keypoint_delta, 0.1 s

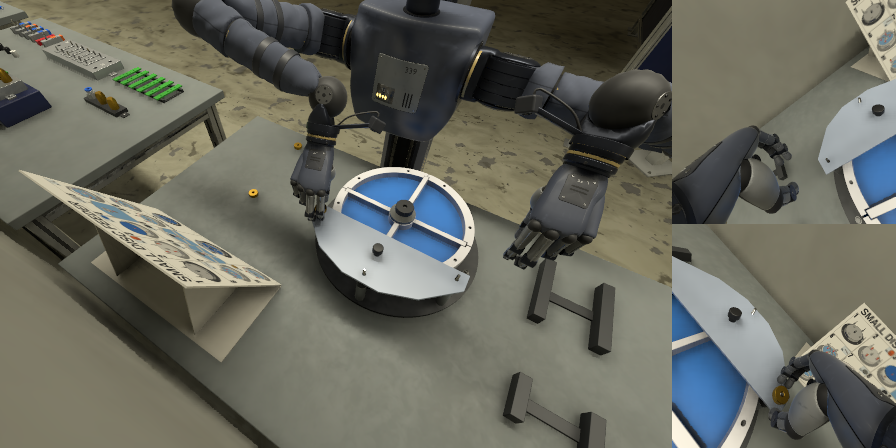R -25 510 432, 0 100 1, -28 1 -96, 35, tips 15 22 124, 23 72 125, 6 72 126, -10 40 65, -22 40 58. L 294 398 262, 0 100 1, 51 0 86, 31, tips 15 -24 124, 24 -70 126, 6 -70 125, -10 -40 66, -22 -39 59. Base. Camera 641, 1 80 60, 100 -1 0

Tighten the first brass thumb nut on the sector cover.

R499500501478501496521500501t500500500i500500500m500500500r500500500l500500501 L500500500503501504498501496t499500500i500499500m500500500r500500500l500500500 B500500500
